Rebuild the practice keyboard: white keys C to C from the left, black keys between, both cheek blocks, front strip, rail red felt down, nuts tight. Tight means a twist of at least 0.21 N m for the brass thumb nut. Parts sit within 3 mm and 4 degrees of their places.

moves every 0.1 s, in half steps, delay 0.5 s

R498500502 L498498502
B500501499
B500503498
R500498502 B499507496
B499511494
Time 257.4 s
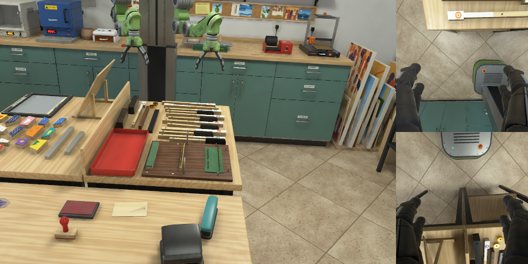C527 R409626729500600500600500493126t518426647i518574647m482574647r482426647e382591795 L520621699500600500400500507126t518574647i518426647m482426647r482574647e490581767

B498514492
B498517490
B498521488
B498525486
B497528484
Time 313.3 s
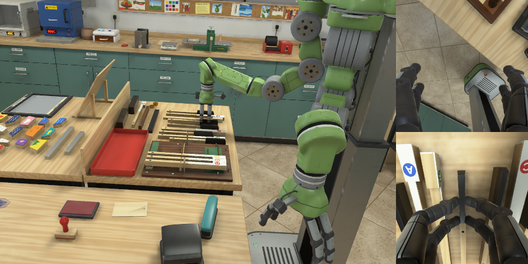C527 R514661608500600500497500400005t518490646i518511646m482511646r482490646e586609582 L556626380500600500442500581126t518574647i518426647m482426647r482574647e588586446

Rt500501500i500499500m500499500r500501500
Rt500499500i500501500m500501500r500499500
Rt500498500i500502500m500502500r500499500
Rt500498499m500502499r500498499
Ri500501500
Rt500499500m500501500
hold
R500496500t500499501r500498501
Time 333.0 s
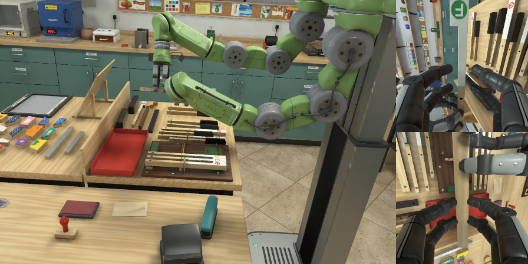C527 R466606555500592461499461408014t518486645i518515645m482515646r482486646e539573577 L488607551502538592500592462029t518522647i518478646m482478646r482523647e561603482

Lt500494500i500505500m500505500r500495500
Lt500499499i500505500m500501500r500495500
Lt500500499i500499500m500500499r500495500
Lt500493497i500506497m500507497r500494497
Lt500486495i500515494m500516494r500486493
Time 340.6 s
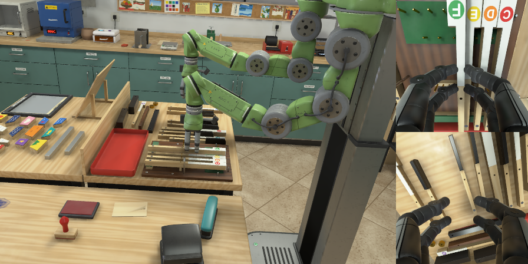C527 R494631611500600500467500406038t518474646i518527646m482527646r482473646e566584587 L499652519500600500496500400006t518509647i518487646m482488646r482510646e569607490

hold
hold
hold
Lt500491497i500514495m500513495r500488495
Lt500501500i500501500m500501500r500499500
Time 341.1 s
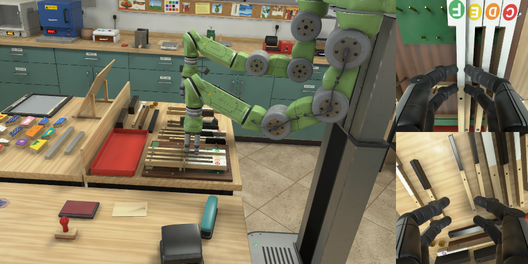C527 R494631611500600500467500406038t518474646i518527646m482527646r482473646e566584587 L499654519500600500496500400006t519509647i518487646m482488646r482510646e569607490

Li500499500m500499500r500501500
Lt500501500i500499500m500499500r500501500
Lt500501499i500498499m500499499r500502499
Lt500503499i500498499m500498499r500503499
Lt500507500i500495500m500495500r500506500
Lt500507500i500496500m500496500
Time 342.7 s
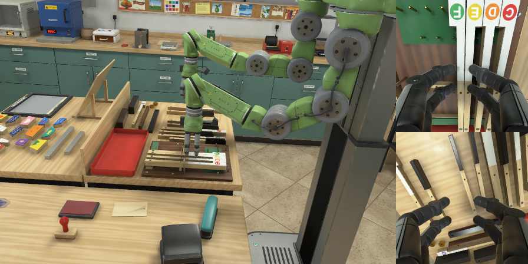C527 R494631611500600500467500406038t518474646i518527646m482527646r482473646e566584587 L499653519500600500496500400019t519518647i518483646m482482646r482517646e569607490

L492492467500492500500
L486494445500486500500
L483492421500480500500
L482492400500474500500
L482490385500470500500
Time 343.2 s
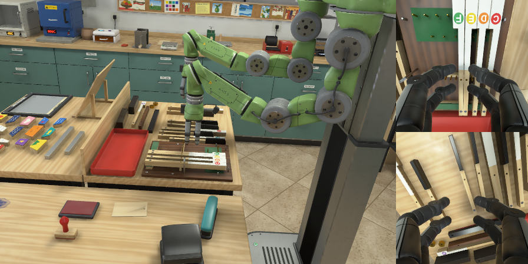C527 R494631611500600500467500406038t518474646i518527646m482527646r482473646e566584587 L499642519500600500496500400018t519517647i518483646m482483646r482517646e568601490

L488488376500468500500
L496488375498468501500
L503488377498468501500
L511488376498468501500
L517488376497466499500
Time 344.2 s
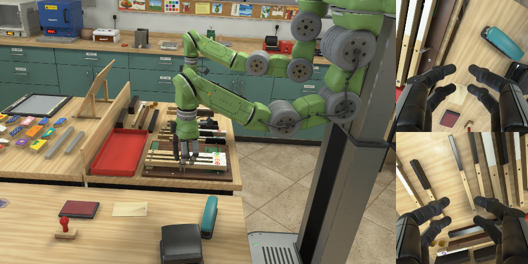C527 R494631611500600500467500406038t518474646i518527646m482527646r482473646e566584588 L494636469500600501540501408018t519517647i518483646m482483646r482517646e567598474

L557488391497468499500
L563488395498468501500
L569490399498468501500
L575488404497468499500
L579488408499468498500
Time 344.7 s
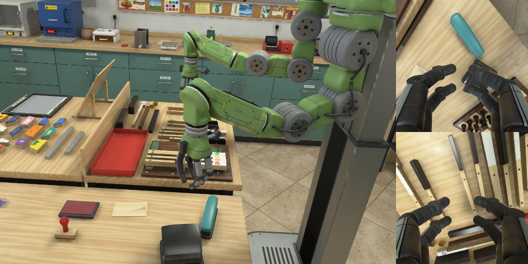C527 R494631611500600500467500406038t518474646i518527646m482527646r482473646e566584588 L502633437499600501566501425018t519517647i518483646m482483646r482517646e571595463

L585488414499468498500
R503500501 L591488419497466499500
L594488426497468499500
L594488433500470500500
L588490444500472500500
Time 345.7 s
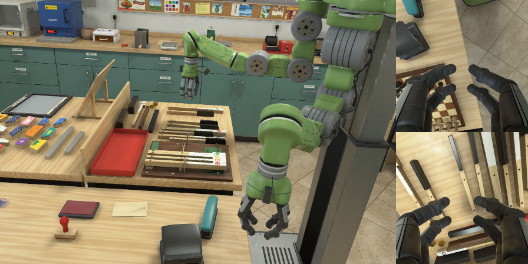C527 R494631611500600500467500406038t518474646i518527646m482527646r482473646e566584588 L540628390500600500596500472018t519517647i518483646m482483646r482517646e584590448

L503498501
hold
hold
hold
hold
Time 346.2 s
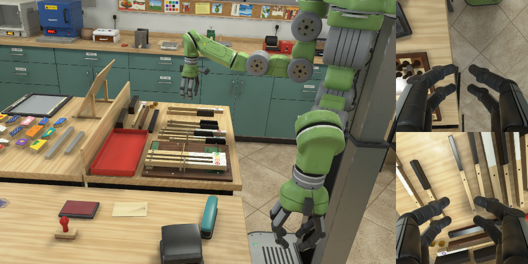C527 R494631611500600500467500406038t518474646i518527646m482527646r482473646e566584588 L555627380500600500599500489018t519517647i518483646m482483646r482517646e588588445

Le503486507
Le503486507
L503498503
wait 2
B500499500
B503491500
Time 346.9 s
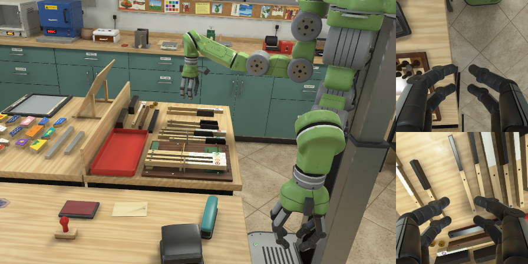C527 R494631611500600501467501406038t518474646i518527646m482527646r482473646e566584588 L555627380500600500599500489018t519517647i518483646m482483646r482517646e588588446

B507477500
B510465500
B511463499
B509471499
L502498499 B505486500
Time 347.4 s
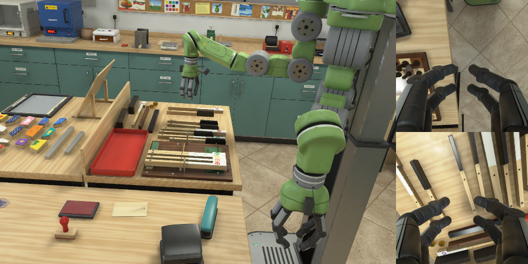C527 R494631611500600501467501406038t518474646i518527646m482527646r482473646e566584588 L556627380500600500599500489018t519517647i518483646m482483646r482517646e588587446

hold
hold
hold
hold
hold
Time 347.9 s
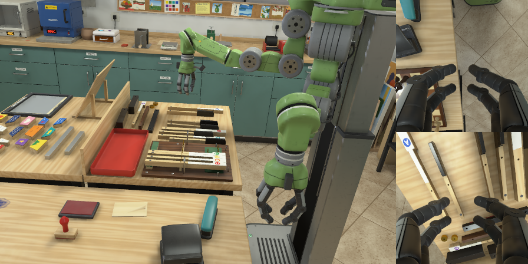C527 R489633630500600499467500406038t518474646i518527646m482527646r482473646e562584603 L550625399500600499599499488018t519517647i518483646m482483646r482517646e584587462

hold
hold
hold
hold
hold
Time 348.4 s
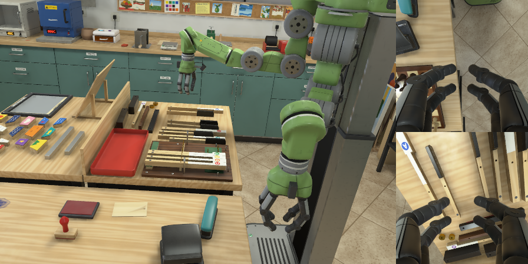C527 R490631625500600501467501406038t518474646i518527646m482527646r482473646e562584603 L551627394500600501599500489018t519517647i518483646m482483646r482517646e584587461

R502500489500498500500t500504500i500496500m500495500r500505500
R502502476500496500500t500510500i500490500m500489500r500511500
R504500447500492500500t500510500i500489500m500489500r500511500
R510500419500488500500t500501500i500497500m500496499r500504499
R520498394500486500500t500510497i500484495m500484494r500516494
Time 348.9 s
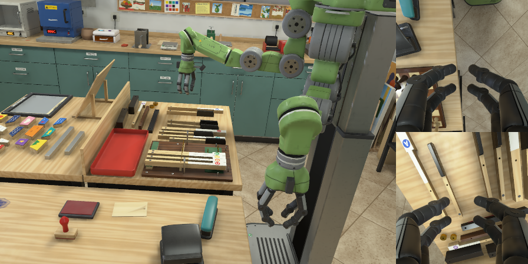C527 R489631627500600500467500406038t518474646i518527646m482527646r482473646e562584603 L551626396500600500599500489018t519517647i518483646m482483646r482517646e584587462

R531500377498484501500t500502500i500497500m500498500r500502500
R544508372498484501500t500506498i500491497m500491497r500509497
R555520373497484499500t500513494i500481491m500481491r500519491
R569544371499484498500t500499501i500500501m500501501r500499501
R579568374499484498500t500505499i500493498m500493498r500507498
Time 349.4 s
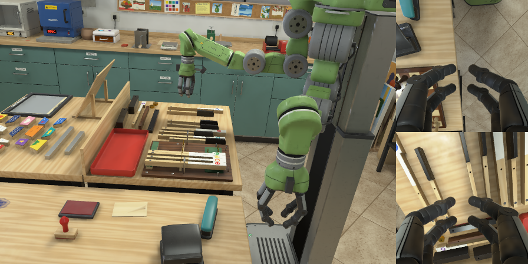C527 R490632613500600501474501404021t518481646i518518646m482517646r482483646e564585599 L551626396500600500599500489018t519517647i518483646m482483646r482517646e584587462

R587582386497484499500t500493504i500511505m500509504r500491504
R586582404497486499500
R569564433497490499500
R543540462497494499500
R522520485
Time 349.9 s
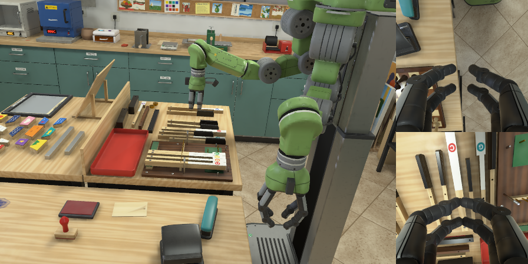C527 R502636582499600502487501401000t518492643i518504641m482506642r482494642e577591589 L551627396500600500599500489018t519517647i518483646m482483646r482517646e584587462

hold
hold
hold
hold
hold
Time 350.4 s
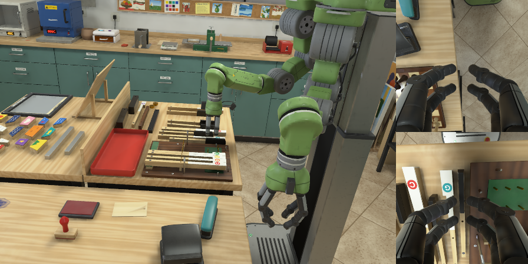C527 R520654559500600501498501400014t518485647i518515646m482515646r482486646e591602587 L551627396500600500599500489018t519517647i518483646m482483646r482517646e584587462

R501500504
R500500506
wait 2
R501510504498500501500
R501520504
R501524504
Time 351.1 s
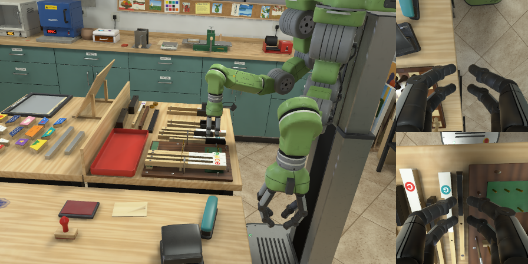C527 R521654559500600501498501400015t518485647i518515646m482515646r482485646e592602587 L551627396500600500599500489018t519517647i518483646m482483646r482517646e584587462

R501524504
R501518502
R503510501t500503500i500498500m500498500r500502500
Rt500505500i500496500m500496500r500504500
Rt500505500
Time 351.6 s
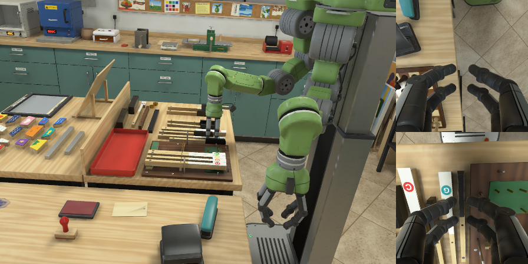C527 R520657560500600500498500400015t518485647i518515646m482515646r482485646e592603587 L551627396500600500599500489018t519517647i518483646m482483646r482517646e584587462

Rt500505500i500495500m500496500r500504500
Rt500501500i500500501m500501500r500505500
Rt500504498i500495498m500495498r500505498
Rt500509495i500487494m500487494r500512494
Rt500514493i500480489m500480490r500517490
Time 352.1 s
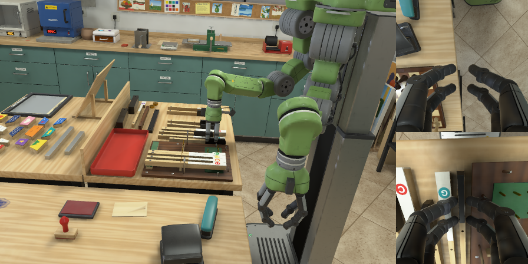C527 R520661560500600500498500400011t518487647i518514646m482513646r482487646e592605588 L551627396500600500599500489018t519517647i518483646m482483646r482517646e584587462

Ri500480490m500480491r500518491
R505498502r500517492
R511496502
R520496503
R524498502
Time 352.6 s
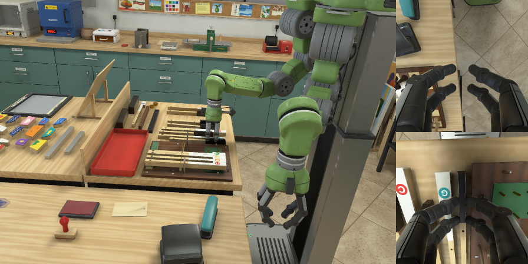C527 R520661560500600500498500400007t518490647i518512647m482512647r482490647e592605588 L551627396500600500599500489018t519517647i518483646m482483646r482517646e584587462

R520500501
R513500501
R507500502
hold
hold
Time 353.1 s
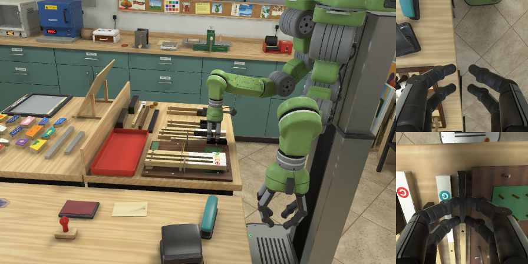C527 R522660560500600500498500400005t518490646i518511646m482510646r482490646e594605588 L551627396500600500599500489018t519517647i518483646m482483646r482517646e584587462

Rt500507497i500490496m500491496r500509496
Rt500500499i500499500m500499500r500501500
Rt500499500i500501500m500501500r500499500
Rt500499500i500502500m500501500r500499500
Rt500498500m500502500r500498500
Ri500502500
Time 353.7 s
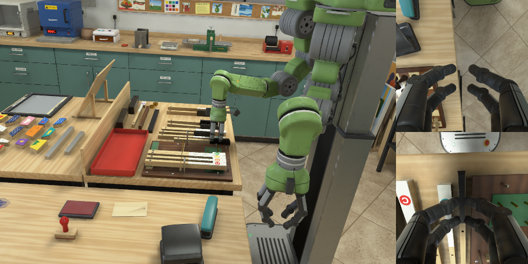C527 R525661560500600500498500400005t518490646i518511646m482511646r482490646e596605589 L551627396500600500599500489018t519517647i518483646m482483646r482517646e583587462

hold
Rt500499500i500501500r500499500
R503496503t500499500m500501500r500499500
R503492503t500499500r500498500
R494482502t500499500m500501500
R482472503i500501500
R460458507t500498500i500502500m500502500r500498500
R432444513
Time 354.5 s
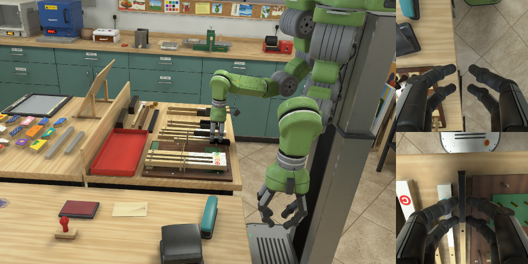C527 R525661560500600500498500400012t518487646i518514646m482514646r482487646e596605589 L551627396500600500599500489018t519517647i518483646m482483646r482517646e584587462

R407442514r500499500e416460476 Le500502500
R389458516
R380482517
R379506518
R385526518
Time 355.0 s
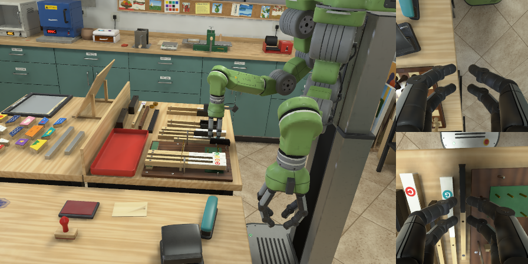C527 R523656560500600500498500400013t518486646i518515646m482515646r482485646e592603588 L551627396500600500599500489018t519517647i518483646m482483646r482517646e584587462

R397546517
R419548513
R448538509
R472522506
hold
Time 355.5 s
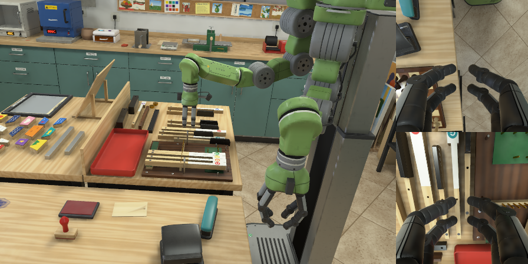C527 R492647564501600500498500400017t518484646i518516646m482516646r482484646e566595582 L551627396500600500599500489018t519517647i518483646m482483646r482517646e584587462

hold
hold
hold
R501512502
R501522502
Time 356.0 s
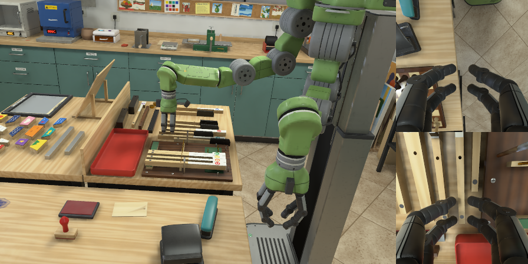C527 R473657567501600500498500400017t518484646i518516646m482516646r482484646e548593581 L551627396500600500599500489018t519517647i518483646m482483646r482517646e584587462

R501524502
R503522501
R503518501
R503512501t500502500i500498500m500497500r500503500
Rt500504500i500495500m500495500r500505500
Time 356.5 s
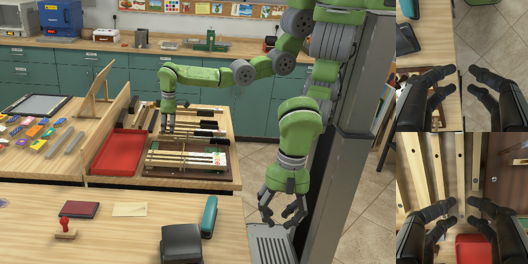C527 R473658567500600500498500400017t518484646i518516646m482516646r482484646e549593581 L551627396500600500599500489018t519517647i518483646m482483646r482517646e584587462

Rt500504500
Rt500504500i500495500m500495500r500505500
Rt500501500i500499500m500499500r500501500
Rt500506497i500490496m500490496r500510496
Rt500513494i500481491m500481491r500519491
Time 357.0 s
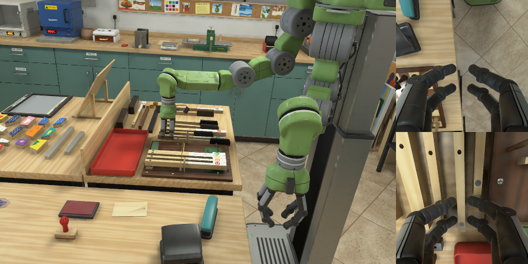C527 R472664567500600500498500400016t518484646i518516646m482516646r482484646e548595581 L551627396500600500599500489018t519517647i518483646m482483646r482517646e584587462

Rt500517492i500476487m500475487r500525487
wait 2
R501482502r500523488
R503462501
R502434495
R502416482
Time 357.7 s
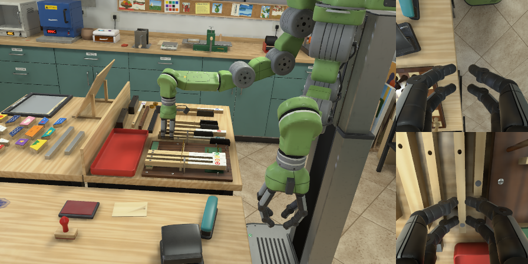C527 R472664567500600500498500400007t518488646i518511646m482511646r482489646e548595581 L551627396500600500599500489018t519517647i518483646m482483646r482517646e584587462

R497406452
R495414423
R492446394
R490488378e468466437
R491528379e468476437
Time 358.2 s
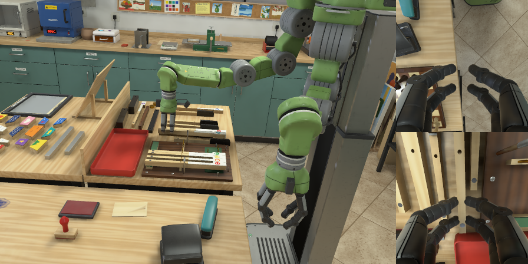C527 R472654566499600500498500400007t518488646i518511646m482511646r482489646e549593581 L551627396500600500599500489018t519517647i518483646m482483646r482517646e584587462

R494552393
R496550422
R499532453
R501516480
hold
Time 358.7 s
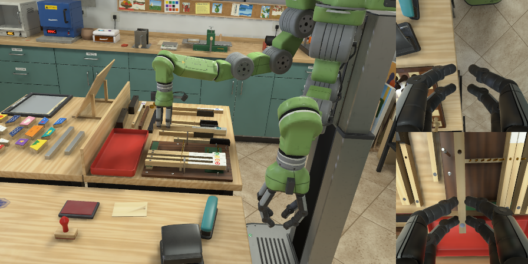C527 R470642541500600501498501400007t518488646i518511646m482511646r482489646e543583570 L551627396500600500599500489018t519517647i518483646m482483646r482517646e584587462

hold
hold
hold
R501502504
R501502504
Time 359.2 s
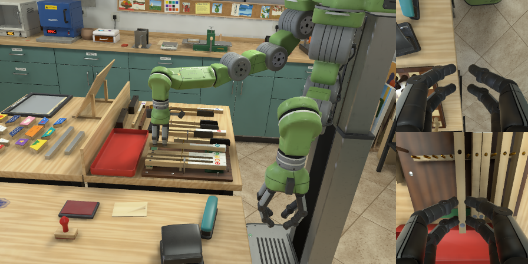C527 R469651526500600501498501400007t518489646i518511646m482511646r482489646e538581560 L551627396500600500599500489018t519517647i518483646m482483646r482517646e584587462

R501504504
R503506503
R503508503
R503508501
R503508501
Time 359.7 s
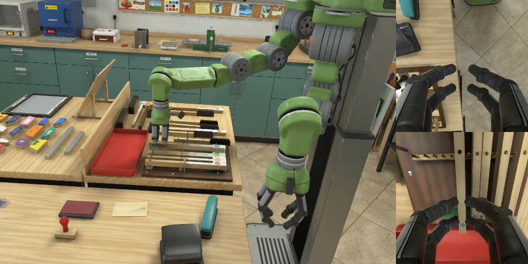C527 R468651526500600500498500400007t518488646i518511646m482511646r482489646e538582560 L551627396500600500599500489018t519517647i518483646m482483646r482517646e584587462

R503508501
hold
hold
hold
hold
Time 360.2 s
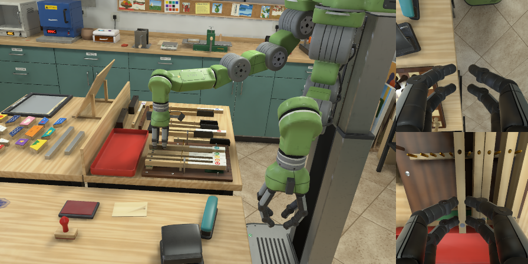C527 R468654527500600500498500400007t518488646i518511646m482511646r482489646e538582560 L551627396500600500599500489018t519517647i518483646m482483646r482517646e584587462

Rt500512494i500483492m500482491r500518491
Rt500504499i500494498m500494498r500506498
Rt500499500i500501500m500501500r500499500
Rt500499500i500501500m500501500r500499500
Rt500498500i500502500m500502500r500498500
Rt500498500m500502500r500498500
Rt500497500i500503500m500503500r500497500
Rt500498500
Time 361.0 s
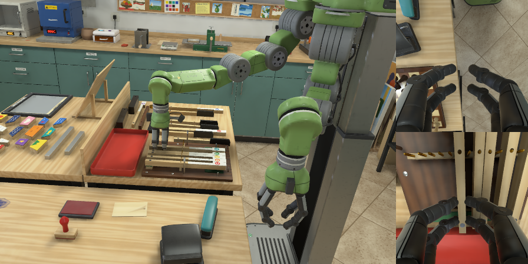C527 R468655526500600500498500400007t518488646i518511646m482511646r482489646e538582560 L551627396500600500599500489018t519517647i518483646m482483646r482517646e584587462

Rr500499500
Ri500501500m500501500
hold
R503494501
R504486505
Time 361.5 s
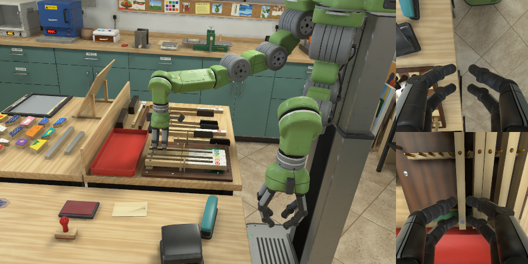C527 R468655526500600500498500400014t518485647i518514646m482515646r482485647e538582560 L551627396500600500599500489018t519517647i518483646m482483646r482517646e584587462

R506476517i500501500m500501500r500499500
R513470534t500501500i500500501m500500501r500501500
R522476564i500500501m500500501r500500499
R531486593m500499500r500501500
R537494616m500500499r500499500
R539498626t500499500i500500499r500499500
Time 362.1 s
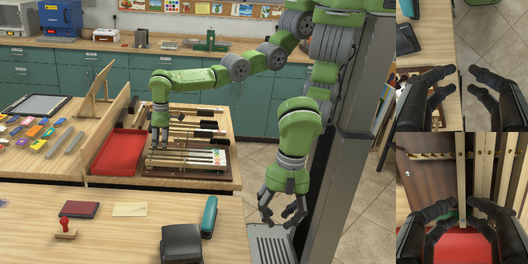C527 R469653527500600500498500400016t518484647i518516646m482516646r482484647e538582560 L551627396500600500599500489018t519517647i518483646m482483646r482517646e584587462

R540500630
R540502630e549516556
R540502630
R540500630
R541502632
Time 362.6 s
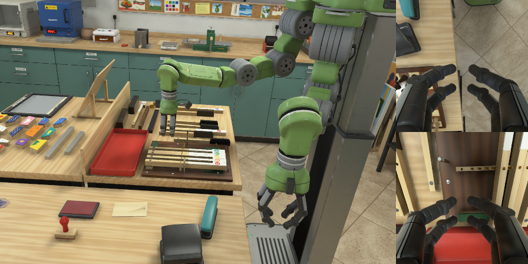C527 R475649548499600499498499400016t518485647i518516647m482516646r482484646e548590572 L551626396500600500599500489018t519517647i518483646m482483646r482517646e584587462

R540500630
R541500632
R541500632
R541502632
R540502630
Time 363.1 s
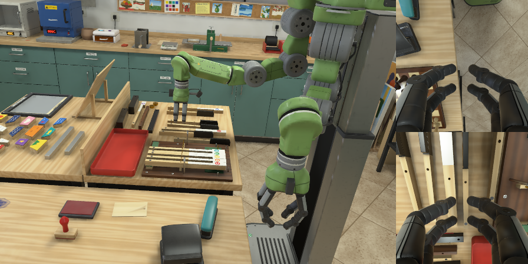C527 R485649579499600499498499400017t518484647i518516646m482516646r482483646e562595587 L551627396500600500599500489018t519517647i518483646m482483646r482517646e584587462

R540500630502498499500
R542506629
R539522620
R533538605
R525538578
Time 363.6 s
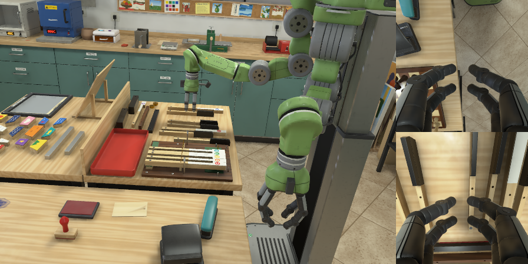C527 R496649616499600499498499400017t518484647i518516646m482516646r482483646e571596597 L551627396500600500599500489018t519517647i518483646m482483646r482517646e584587462

R516532549
R509518524
hold
hold
hold
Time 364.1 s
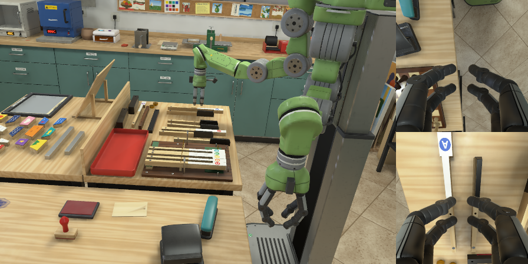C527 R506654646500600499499499400017t518484647i518516646m482516646r482483646e572597607 L551626396500600500599500489018t519517647i518483646m482483646r482517646e584587462

R500508500
R500518500
R501524502
R501524502
R503518501
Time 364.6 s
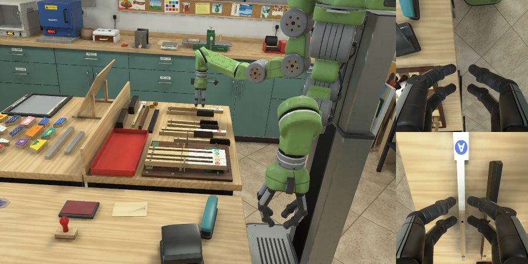C527 R508657651500600500499500400017t518484647i518516646m482516646r482483646e572598609 L551626396500600500599500489018t519517647i518483646m482483646r482517646e584587462

R502510499t500503500i500498500m500498500r500502500
Rt500505500i500496500m500496500r500504500
hold
R503500501t500505500i500496500m500496500r500504500
Rt501500500i500501500m500496500r500504500
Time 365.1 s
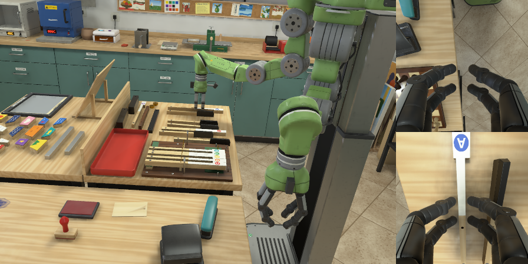C527 R507663651500600500499500400017t518484647i518516646m482516646r482483646e572600609 L551626396500600500599500489018t519517647i518483646m482483646r482517646e584587462

Rm500501500r500501500
Rt500507497i500490496m500491496r500508497
Rt500514494i500481492m500482492r500517492
Rt500518491i500475488m500476488r500524488
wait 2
R501482491
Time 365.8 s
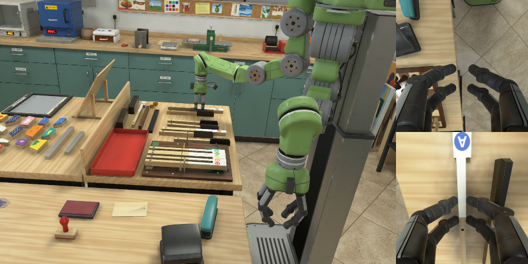C527 R507663651500600500499500400012t519487647i518514647m482513647r482487647e572600609 L551626396500600500599500489018t519517647i518483646m482483646r482517646e584587462

R498460477
R494432449
R492414417
R491406390
R487414370
R486440362
